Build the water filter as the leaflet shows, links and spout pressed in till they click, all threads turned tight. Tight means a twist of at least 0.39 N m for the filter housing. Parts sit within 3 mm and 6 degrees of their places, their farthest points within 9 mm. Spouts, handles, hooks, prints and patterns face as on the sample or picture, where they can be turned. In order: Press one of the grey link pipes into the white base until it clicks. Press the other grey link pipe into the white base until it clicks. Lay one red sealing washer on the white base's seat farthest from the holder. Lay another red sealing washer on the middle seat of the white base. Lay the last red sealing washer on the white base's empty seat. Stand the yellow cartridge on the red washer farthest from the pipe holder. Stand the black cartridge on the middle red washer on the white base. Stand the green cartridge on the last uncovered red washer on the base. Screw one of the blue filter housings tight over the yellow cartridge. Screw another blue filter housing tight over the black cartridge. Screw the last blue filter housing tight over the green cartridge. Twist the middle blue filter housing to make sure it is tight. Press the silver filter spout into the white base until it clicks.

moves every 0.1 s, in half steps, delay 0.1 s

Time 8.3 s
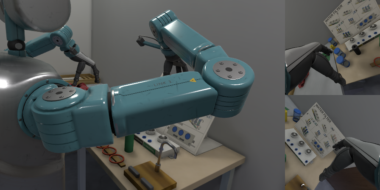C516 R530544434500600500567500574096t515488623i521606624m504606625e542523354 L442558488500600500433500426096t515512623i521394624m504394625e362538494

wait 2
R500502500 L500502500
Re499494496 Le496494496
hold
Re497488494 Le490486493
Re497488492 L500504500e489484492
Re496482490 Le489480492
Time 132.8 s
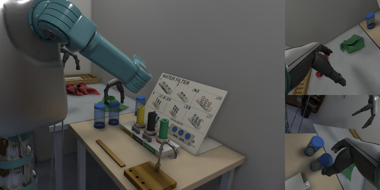C516 R470588520500600500409500541074t515502625i521591626m504591626e497540443 L401558560500600500445500416096t515512623i521394624m504394625e314511542

R500530500t500504500i500496500m500495500
R500518500t500504500m500495500
Rt500504500i500496500m500495500
Rt500504500i500496500m500495500
Rt500504500i500496500m500495500
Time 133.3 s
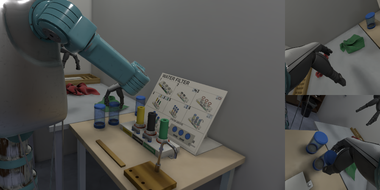C516 R470594520500600500409500541060t515508625i521585626m504582626e495542443 L401558560500600500445500416096t515512623i521394624m504394625e314511542

Rt500504500i500496500m500495500
Rt500504500i500495500m500494500
Rt500504500i500495500m500499500
Rt500499500i500495500
R502494499500498500500t500501500i500499500m500498500
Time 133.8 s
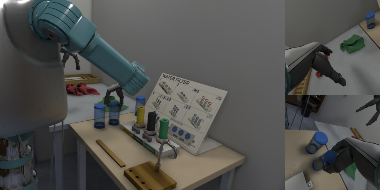C516 R470594520500600500409500541051t515512625i521579626m504577626e495542443 L401558560500600500445500416096t515512623i521394624m504394625e314511542

R503466498500486500500t501516498i499490498m500493498
R506436498500472500500t502532494i499481496m500488497
R514416495500454500500t503542488i499474493m500485495
R523410487500438500500
R535412481500432500500t503541487i499473492m501484495
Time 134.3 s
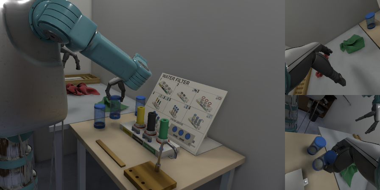C516 R472583519500600500402500522047t516514625i521576625m503576625e497536447 L401558560500600500445500416096t515512623i521394624m504394625e314511542

R547418472497430500500
R557430466497430500500e511424532
R567440462500430500500e517418522
R577452456500430500500e517422512
R578462454499430498500e518420507
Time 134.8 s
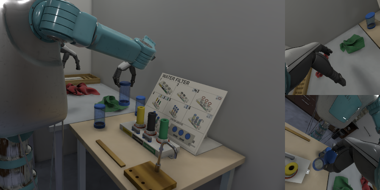C516 R485563512500600501409500460046t516515625i521576625m503576625e500518456 L401558560500600500445500416096t515512623i521394624m504394625e314511542

R577476456499436498500e517422502
R573488460499444498500e513434498
R551508471500462500500e507462500
R527522482500482500500e503484498
R510518493
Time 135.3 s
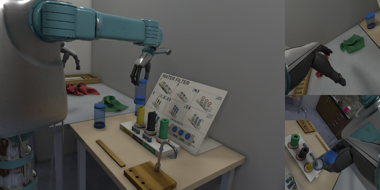C516 R504558501500600501441500419046t516515625i521576625m503576625e504501456 L401558559500600500445500416096t515512623i521394624m504394625e314511542

hold
hold
hold
hold
R500526500500498500500
R498552501
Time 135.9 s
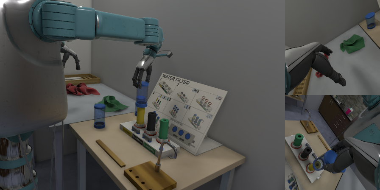C516 R505560500500600500443500418046t516515625i521576625m503576625e504501456 L401558560500600500445500416096t515512623i521394624m504394625e314511542

R498568501
R501570502t501540487
R500568500
R500562500500500500500
R500548500
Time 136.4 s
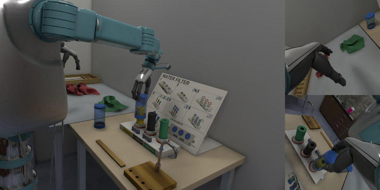C516 R505577500500600500444500417046t514515624i521576625m503576625e500510458 L401558560500600500445500416096t515512623i521394624m504394625e314511542

R500532500
R500514500
hold
hold
R498504501500520500500
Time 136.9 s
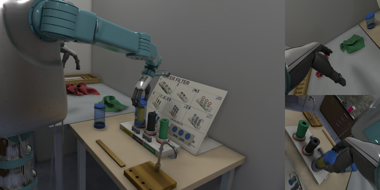C516 R505583500500600500444500417046t514514624i521576625m503575625e497514460 L401558559500600500445500416096t515512623i521394624m504394625e314511542

R498506501500544500500t504541487e513502488
R497506500501574502500
R497506502500598500500
R498506501500610500500e559502415
R498506501500612500500
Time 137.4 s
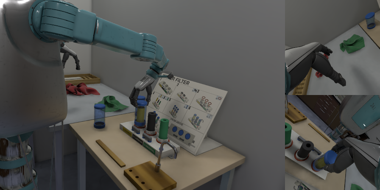C516 R505584500500600500411501454046t514514624i521576625m503575625e504515452 L401558559500600500445500416096t515512623i521394624m504394625e314511542

R498506501501614502500
R498506501501614502500e548492388
R500506503500614500500
R501506502500610500500
R501506502501592502500e517470437
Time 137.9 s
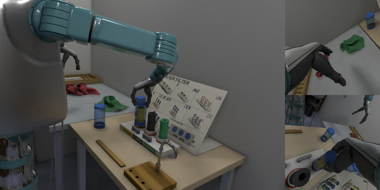C516 R504584501501600500414501552046t515514624i521576625m503575625e517513425 L401558559500600500445500416096t515512623i521394624m504394625e314511542

R500506500501574502500
R500506500500566500500
R502506499500562500500
R499506498501558502500
R499506498501556502500e500506487
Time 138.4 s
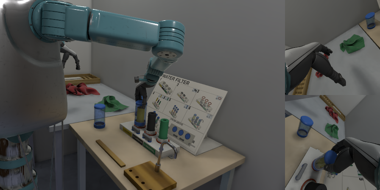C516 R505584501502600500468501595046t515514624i521576625m503575625e520505415 L401558559500600500445500416096t515512623i521394624m504394625e314511542

R499506498498556501500
R500506500498564501500
R500506500500578500500t506541487i499474493
R502506499500590500500
R502506499500602500500
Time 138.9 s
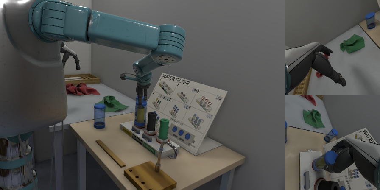C516 R505584501501600499524501597046t514514624i521576625m503575625e520509413 L401558559500600500445500416096t515512623i521394624m504394625e314511542

R502506499500610500500e482536566
R500506500502612499500
R500506500499612498500
R500506497499614498500e461534587
R500506497499614498500
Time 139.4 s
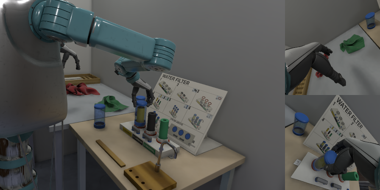C516 R505584501500600499594500534046t515514624i522576625m503575625e514519429 L401558559500600500445500416096t515512623i521394624m504394625e314511542

R499506498500612500500e455520577
R499506498500612500500e460494576
R498506497499612498500e462472576
R498506497497610500500e465464567
R499506498500594500500e471468555
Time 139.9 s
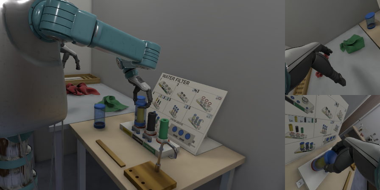C516 R505584501500600500578500438046t515514624i522576625m503575625e504520450 L401558559500600500445500416096t515512623i521394624m504394625e314511542

R499504498500574500500e478482534
R497504500500542500500
R498504501500516500500
hold
hold
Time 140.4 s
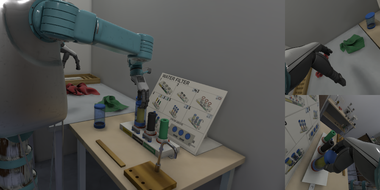C516 R505584500499600500534500406046t515515624i522576625m503575625e500515457 L401558559500600500445500416096t515512623i521394624m504394625e314511542

Rt503532492i498479495m501488497
R498502501500498500500t501511499i499493499m501496499e499490506
R498500501500488500500t500499500i500501500m500501500e502480503
R498502501500472500500t500499500m500501500
R501502502500436500500t499498500i501501500m500501500
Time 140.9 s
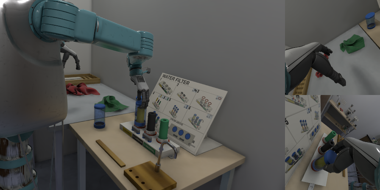C516 R505584500500600500540500408050t516513624i521578625m503577625e500513458 L401558560500600500445500416096t515512623i521394624m504394625e314511542

R501500502500402500500t499498500i500501500m500502500e531472471
R501500502500386500500t499494500i500505500m500505500
R500500500500384500500i500509500m501509500
R498500501500384500500t500497500i500506500m501506500
R498500501501384502500i499501500
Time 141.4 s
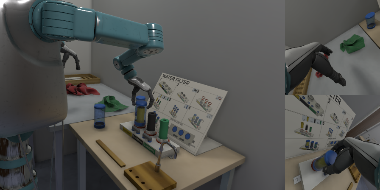C516 R505584501500600499597500477063t515507624i522586625m504585625e508507449 L401558560500600500445500416096t515512623i521394624m504394625e314511542

R498500501501384502500t500501500e542468420
R499500498500384500500m500499500
R497500500500384500500t500501500
R499500498500384503500
R500500500500384503500e514470439
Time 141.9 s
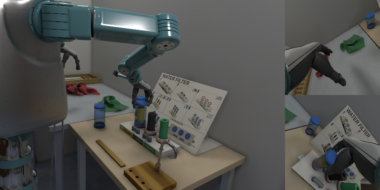C516 R504584501500600499566500575062t515508624i521585625m504585625e518500429 L401558560500600500445500416096t515512623i521394624m504394625e314511542

R501500502501390502500
R501498502501424502500
R504498502503460500500
R504500502500476500500
R503500500500478500500
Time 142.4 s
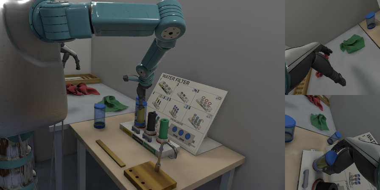C516 R504584501500600500500500600062t515508624i521585625m504585625e519491422 L401558560500600500445500416096t515512623i521394624m504394625e314511542

R503498500500480500500e494474522
R500500500498480501500e497488512
R500500500500480500500e499500506
R501502502500480500500
R501500502500478500500
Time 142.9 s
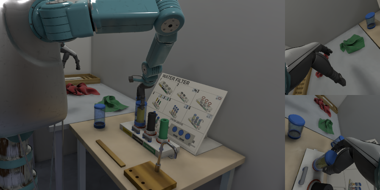C516 R505584501500600500481500598062t515508624i521585625m504585625e518487426 L401558560500600500445500416096t515512623i521394624m504394625e314511542

R500500500500478500500
R500500497500474500500
R500500500500460500500
R499500498500444500500
R499500498500436500500
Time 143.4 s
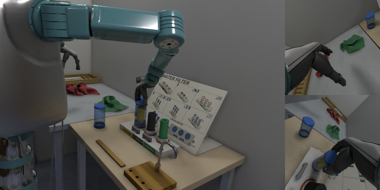C516 R505584501500600499455501589062t515508624i521585625m504585625e520498420 L401558559500600500445500416096t515512623i521394624m504394625e314511542

R500500500500426500500e491534534
R500500500500406500500
R500500500500388500500e471528590
R500500500500382500500
R500500500500382500500e445516612
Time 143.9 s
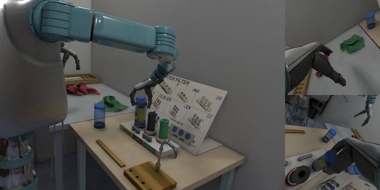C516 R505584501500600500404500526062t515508624i521585625m504585625e516509432 L402558560500600500445500416096t515512623i521394624m504394625e314511542

R500502497500382500500
R502500499499382498500
R502500499499382496500e434502585
R503498500499390496500
R506498501499408496500
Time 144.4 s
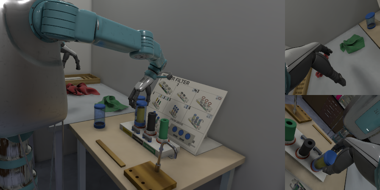C516 R504584500499600500430500428062t515508624i521585625m504585625e500513458 L401558560500600500445500416096t515512623i521394624m504394625e314511542

R506500501499436498500
R503500500499468498500
hold
hold
R503500500t500503500i500498500m500498500
